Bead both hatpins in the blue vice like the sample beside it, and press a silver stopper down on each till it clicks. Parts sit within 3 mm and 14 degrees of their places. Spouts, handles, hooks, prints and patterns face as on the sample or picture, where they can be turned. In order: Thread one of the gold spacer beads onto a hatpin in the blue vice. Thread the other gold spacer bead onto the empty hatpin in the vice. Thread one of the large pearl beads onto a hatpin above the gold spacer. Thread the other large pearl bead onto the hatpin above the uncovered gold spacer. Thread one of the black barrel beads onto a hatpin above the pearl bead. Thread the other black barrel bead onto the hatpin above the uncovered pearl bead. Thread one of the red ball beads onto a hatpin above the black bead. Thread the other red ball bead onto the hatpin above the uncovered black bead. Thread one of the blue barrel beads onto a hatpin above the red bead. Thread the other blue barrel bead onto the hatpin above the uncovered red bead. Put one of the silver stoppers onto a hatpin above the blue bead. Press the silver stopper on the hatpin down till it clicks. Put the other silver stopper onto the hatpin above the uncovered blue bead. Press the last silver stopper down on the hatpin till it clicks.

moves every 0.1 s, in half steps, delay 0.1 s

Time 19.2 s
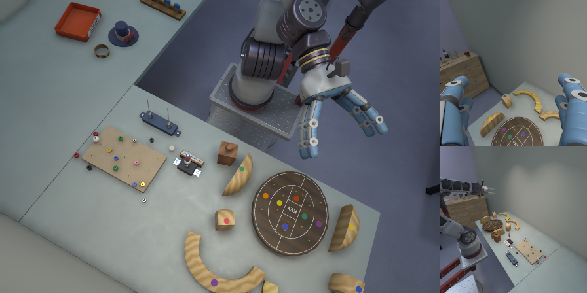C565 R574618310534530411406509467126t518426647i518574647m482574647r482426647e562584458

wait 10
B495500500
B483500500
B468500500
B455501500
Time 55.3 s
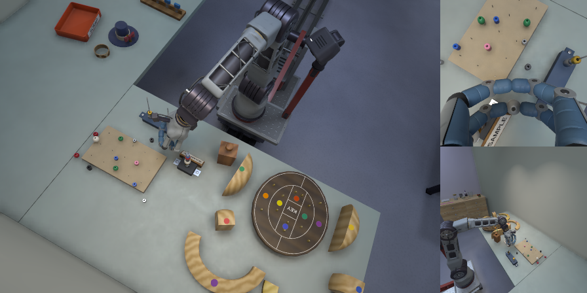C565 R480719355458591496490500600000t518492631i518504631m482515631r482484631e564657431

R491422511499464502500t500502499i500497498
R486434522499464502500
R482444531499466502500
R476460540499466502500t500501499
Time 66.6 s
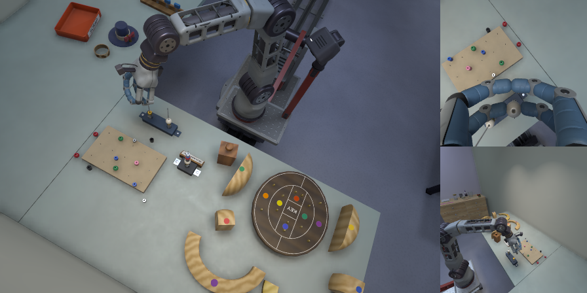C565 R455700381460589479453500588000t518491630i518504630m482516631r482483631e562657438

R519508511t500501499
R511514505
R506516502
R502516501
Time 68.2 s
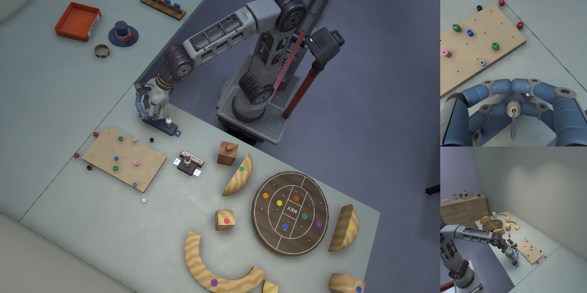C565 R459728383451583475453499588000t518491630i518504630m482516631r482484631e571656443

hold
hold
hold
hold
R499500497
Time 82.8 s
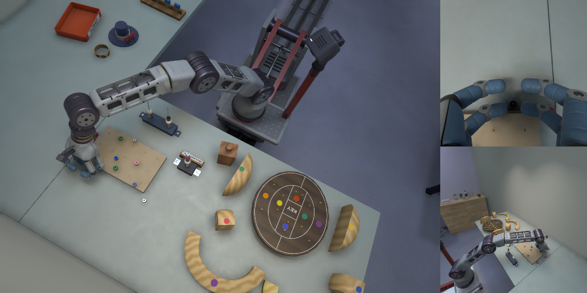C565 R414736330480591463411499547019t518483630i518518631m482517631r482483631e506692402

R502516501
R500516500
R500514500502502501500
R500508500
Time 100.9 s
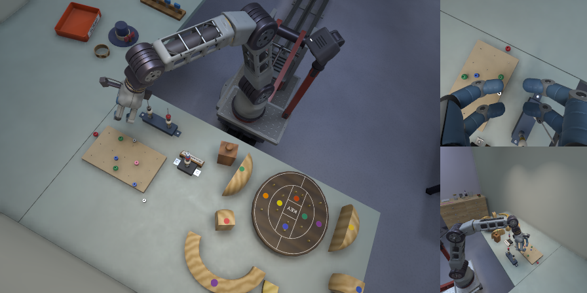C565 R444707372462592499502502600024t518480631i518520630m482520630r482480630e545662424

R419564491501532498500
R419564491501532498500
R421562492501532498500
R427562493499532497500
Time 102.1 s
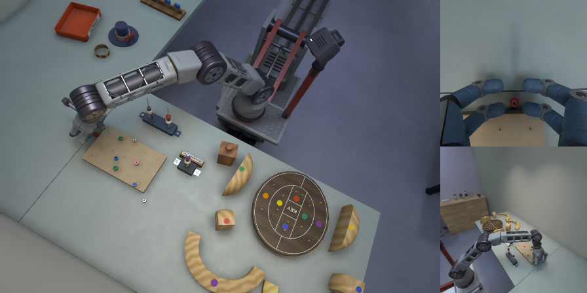C565 R412736369470594516547500588024t518480631i518520630m482520630r482480630e512685407

R502520501
R502524501
R502520501
R500518500
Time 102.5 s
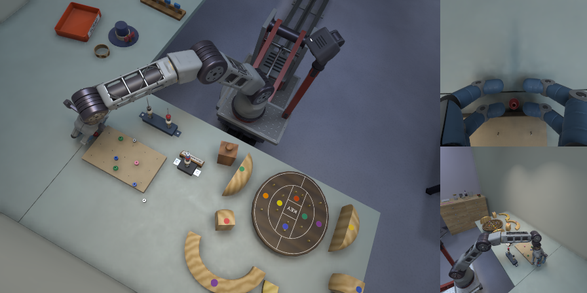C565 R412739369470594516547500588024t518480631i518520630m482520630r482480630e512684407

R500516500t500502500i500498500m500498500r500502500
R500512500t500505500i500495500m500495500r500505500
R500506500
Rt500504500i500495500m500495500r500505500
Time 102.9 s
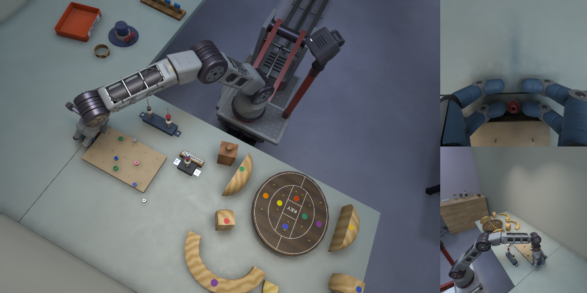C565 R412743369470594516547500588020t518482631i518518630m482519630r482481630e512684407

Rt500503500i500495500m500495500r500505500
Rt500503500i500495500m500495500r500505500
Rt500503500i500495500m500501500r500499500
Rt500504500i500495500m500501499r500499499
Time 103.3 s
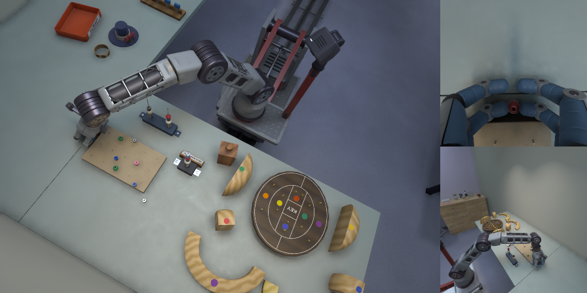C565 R412743369470594516547500588010t518487631i518512631m482514631r482486631e512684407

Rt500504500i500495500
Rt500504500i500495500
Rt500504500i500496500
Rt500504500
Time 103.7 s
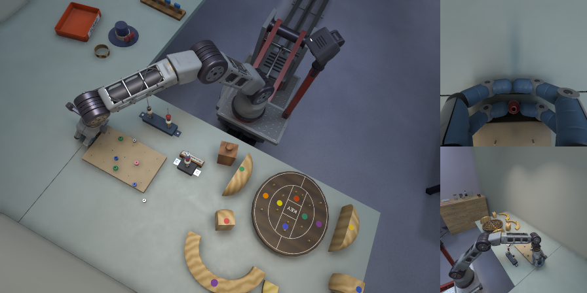C565 R412743369470594516547500588000t518491631i518507631m482516630r482484631e512684407

Rt500502499i500499499
R500498500t500501498i500496498m500497499r500503499
R500490500t500500498
R502480501499498502500t500501499i500495498m500496499r500504499
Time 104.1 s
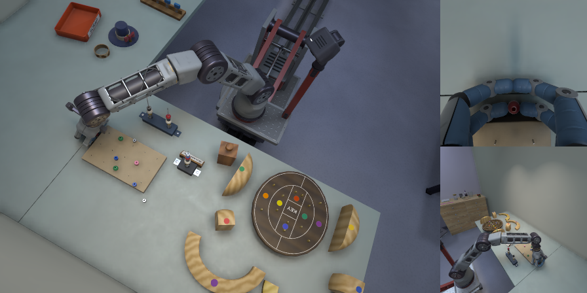C565 R412743369470594516547500588000t518493631i518506631m482515630r482485630e512684407

R510466502499490502500t500502499i500496498
R519454506502482501500
R535448511501474503500
R546448513499466502500
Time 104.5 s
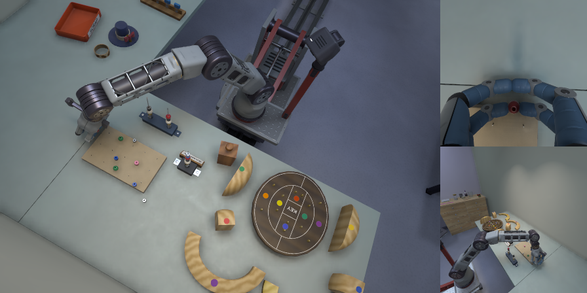C565 R415735370467594513538500592000t518492631i518505631m482514630r482486631e515681409

R552448516499464502500
R552452516500464500500
R554450517500464500500
R554452517501464503500
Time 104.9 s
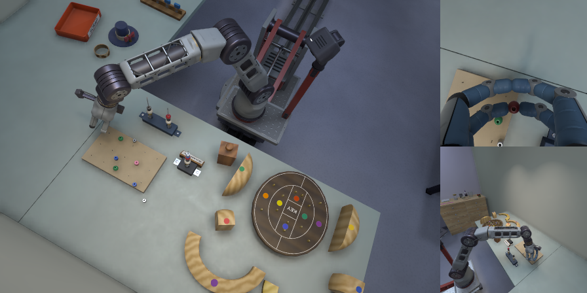C565 R426724373464593504512501599000t518492631i518505631m482514630r482486631e529670417

R554452517499464502500t500501498i500497498
R554452517500464500500
R555452515499464502500i500498498
R555452515499464502500t500502499
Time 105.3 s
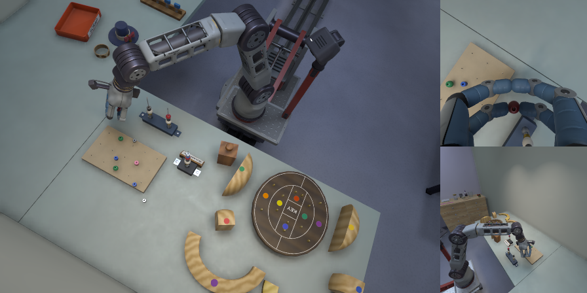C565 R438713376463593494484500599000t518491630i518504630m482514630r482486631e542663425

R554452517501464503500
R552454516502466501500
R545462513500472500500
R531474509500480500500
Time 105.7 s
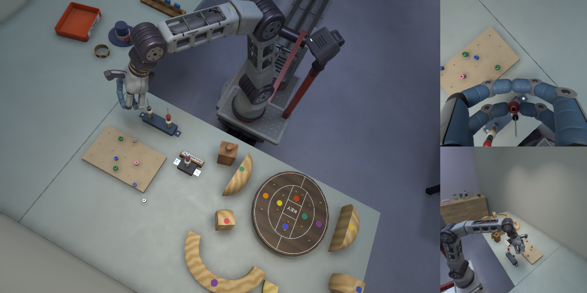C565 R450703379464592485459499591000t518492630i518505630m482514630r482486631e554658433

R515486504500490500500
hold
hold
R510502507
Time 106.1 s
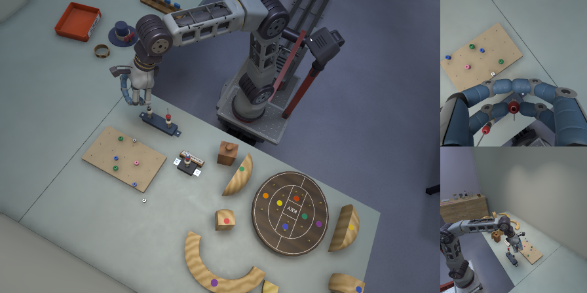C565 R453700380465592482453499588000t518492630i518505630m482514630r482486631e557657435

R523504512
R529506514
R527508514
R519510511t500501500
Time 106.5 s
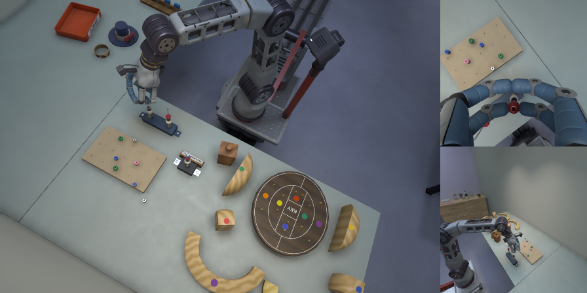C565 R458702383465592482453499588000t518492630i518505630m482514630r482486631e563656438

R509516504
R502520501
R500522500t500501499
R500524500
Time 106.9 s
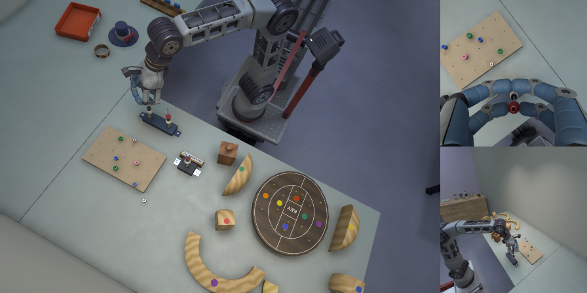C565 R459706383465592482453499588000t518492630i518505630m482514630r482486631e564656439

R500532500
R500546500
R500558500
R500552500
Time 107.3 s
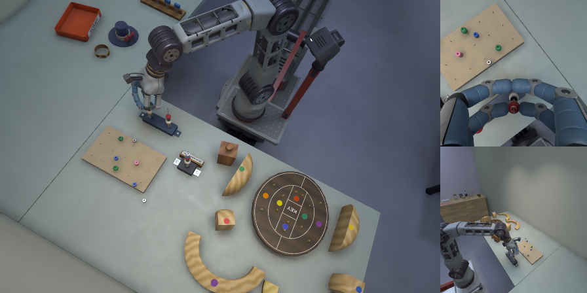C565 R459714383465592482453499588000t518492630i518505630m482514630r482486631e564656439

R500536500
R500518500
R500506500
hold
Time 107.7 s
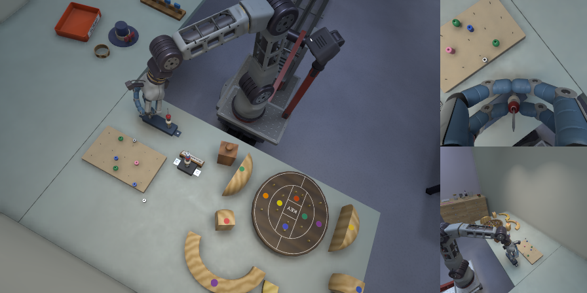C565 R459720383465592482453499588000t518492630i518505630m482514630r482486631e564656439

hold
hold
Rt500498500i500502500m500499499r500501499
Rt500493501i500510501m500502500r500498500
Rt500490501i500514501m500504500r500496500
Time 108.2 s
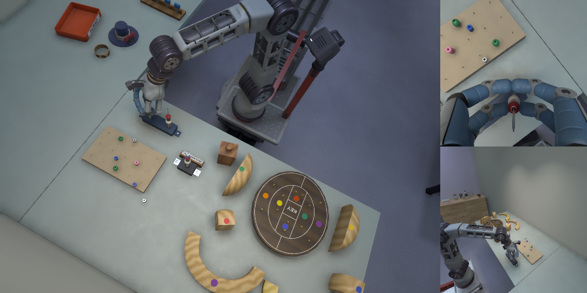C565 R459720383465592482453499588000t518490630i518506630m482515630r482485631e564656439

Rt500491500m500504500r500496500
Rt500496500i500507500
hold
hold
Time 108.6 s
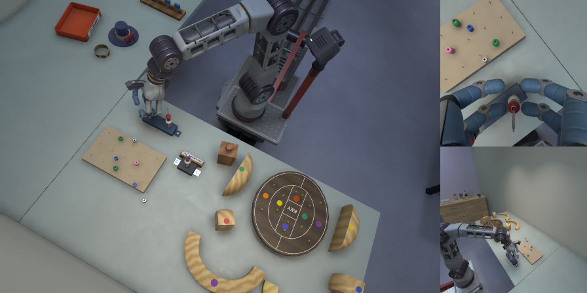C565 R459720383465592482453499588021t518481631i518518631m482518630r482482631e564656439

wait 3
R500498500
hold
R500500500
hold
R500498500
R500486500
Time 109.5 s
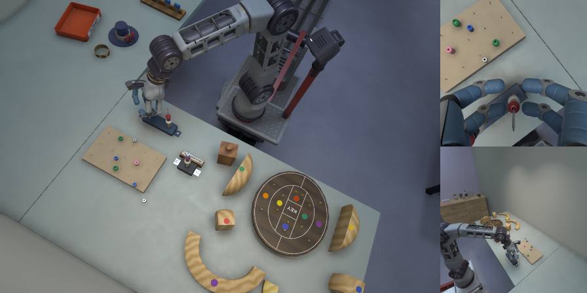C565 R459720383465592482453499588022t518481631i518519631m482519631r482481631e564656439

R500468500
R500442500
R501420498500498500500
R498410488
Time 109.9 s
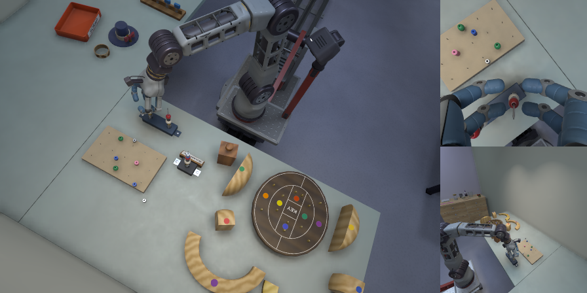C565 R459713383465592482453499588022t518481631i518519631m482519631r482481631e564656439

R496410474500496500500t500501500i500499500m500499500r500501500
R494432447500494500500
R494458423497492501500
R490490406497488503500i500499500m500499500r500501500
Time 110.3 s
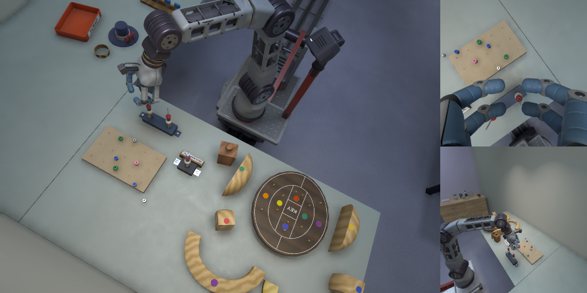C565 R459694375465592481450499587020t518482631i518518631m482518630r482482631e558657434

R491512405497488503500
R490534406499488502500
R492546412498488504500
R492558418497488503500
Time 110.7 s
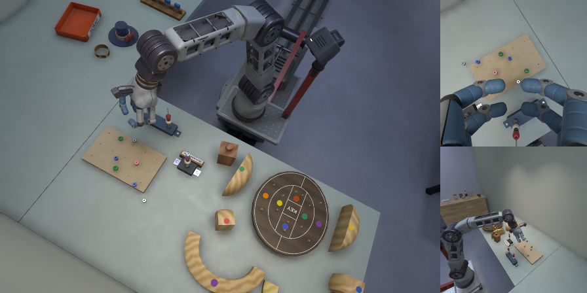C565 R457696357466591477444499583019t518482631i518518631m482518630r482482631e552660427

R492560423497488503500
R492564423497486503500
R494564423497486503500
R494564423497488503500
